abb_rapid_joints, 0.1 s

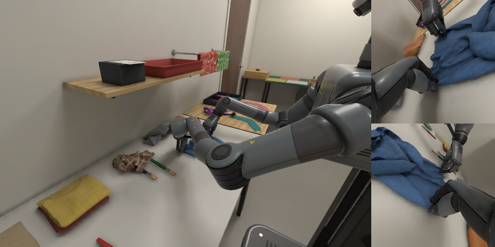R joints 18 23 -11 95 55 -80 -51, 574 -180 798, 7 -1 -100, 34 94 2, 0, tips 16 41 124, 24 54 124, 6 53 127, -13 48 121. L joints 49 36 -58 82 72 -47 -25, 632 39 798, 8 0 -100, -37 93 -3, 0, tips 15 -41 124, 24 -54 126, 6 -52 125, -13 -48 121. Torso joints 644. Base. Camera 232 672 1317, 47 -77 -43, -85 -53 2
T_ROB_R: MoveAbsJ [18.4,23.3,-11.1,94.8,54.7,-80.1,-51.4], vmax, fine, tool0;
T_ROB_R: g_MoveTo 0.0;
T_ROB_R: Set_thumb [16.0,41.3,124.0];
T_ROB_R: Set_index [24.1,53.9,124.0];
T_ROB_R: Set_middle [5.6,52.5,126.5];
T_ROB_R: Set_ring [-12.6,47.6,121.3];
T_ROB_L: MoveAbsJ [49.1,36.5,-58.3,82.1,72.4,-46.6,-25.5], vmax, fine, tool0;
T_ROB_L: g_MoveTo 0.0;
T_ROB_L: Set_thumb [15.1,-41.4,124.2];
T_ROB_L: Set_index [24.0,-53.5,125.8];
T_ROB_L: Set_middle [5.6,-52.0,125.3];
T_ROB_L: Set_ring [-12.6,-47.9,120.9];
Set_torso [643.9];
Set_base [0.0,0.0,0.0];

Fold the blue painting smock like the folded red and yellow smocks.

T_ROB_R: MoveAbsJ [18.9,23.5,-10.9,95.0,54.9,-80.7,-51.0], vmax, fine, tool0;
T_ROB_R: g_MoveTo 0.1;
T_ROB_R: Set_thumb [23.3,83.3,99.3];
T_ROB_R: Set_index [22.3,32.3,112.5];
T_ROB_R: Set_middle [5.6,34.9,116.5];
T_ROB_R: Set_ring [-13.1,47.2,121.2];
T_ROB_L: MoveAbsJ [49.3,36.8,-58.2,82.4,72.5,-47.1,-25.3], vmax, fine, tool0;
T_ROB_L: Set_thumb [23.7,-84.6,98.3];
T_ROB_L: Set_index [22.1,-24.3,110.8];
T_ROB_L: Set_middle [5.6,-38.1,117.7];
T_ROB_L: Set_ring [-12.3,-47.9,120.8];
